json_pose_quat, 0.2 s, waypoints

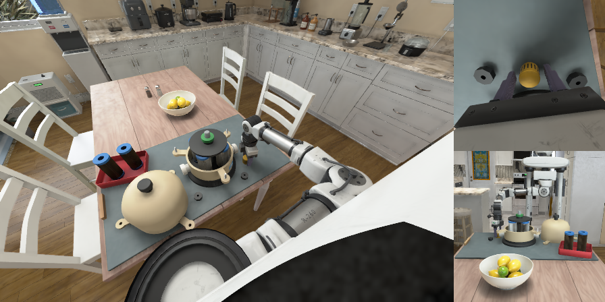R 622 -347 36, 0 -1 -100, -97 25 0, 57. Base. Head -27 49. Camera 239 -35 652, 58 -30 -75, -45 -89 0
{"arm": {"position": [0.622, -0.347, 0.036], "rotation": [0.002, 0.614, -0.789, 0.003], "gripper": 0.057}, "base": [0.000, 0.000, 0.000], "head": [-0.471, 0.855]}

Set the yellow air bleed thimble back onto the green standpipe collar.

{"arm": {"position": [0.622, -0.346, 0.036], "rotation": [0.001, 0.609, -0.793, 0.004], "gripper": 0.034}, "head": [-0.469, 0.855]}
